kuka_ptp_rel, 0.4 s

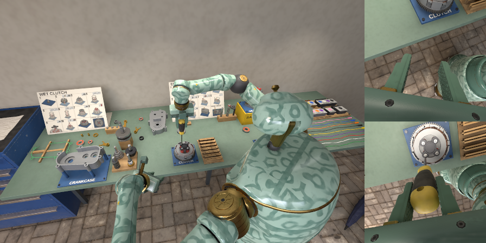R joints 125 2 -97 73 -101 112 -111, 486 34 283, 1 0 -100, -59 -81 -1, 32. L joints 67 89 -59 126 134 -66 -24, 403 274 174, 23 -63 -74, -94 -34 0, 42. Torso joints 304. Base. Camera 34 467 865, 54 -52 -67, -70 -71 -1

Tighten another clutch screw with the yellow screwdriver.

R: PTP_REL {A1 -3.38, A2 0.89, A3 1.00, A4 2.71, A5 -2.80, A6 -1.43, A7 7.20}
R: GRIP(22.4)
L: PTP_REL {A1 0.09, A2 0.10, A3 0.09, A4 0.09, A5 0.12, A6 -0.08, A7 0.07}
